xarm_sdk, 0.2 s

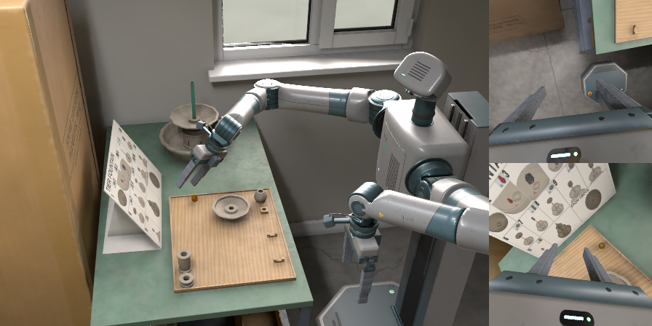R 761 -179 148, 55 -4 -83, -67 -62 -41, 66. L 346 392 233, 0 0 -100, 0 -100 0, 128. Base. Camera 757 1366 1321, -10 -81 -58, -99 12 0
right.set_servo_cartesian([761.5, -178.9, 148.0, -153.5, -21.8, -57.7])
right.set_gripper_position(439)
left.set_servo_cartesian([346.0, 392.0, 232.9, 180.0, 0.1, 0.1])
left.set_gripper_position(850)
base.move(0.0, 0.0, 0.0)

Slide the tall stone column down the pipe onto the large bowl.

right.set_servo_cartesian([783.3, -107.5, 141.4, -161.5, -22.7, -48.1])
left.set_servo_cartesian([346.1, 392.0, 233.1, 180.0, 0.0, 0.1])
base.move(0.0, -0.2, 0.0)
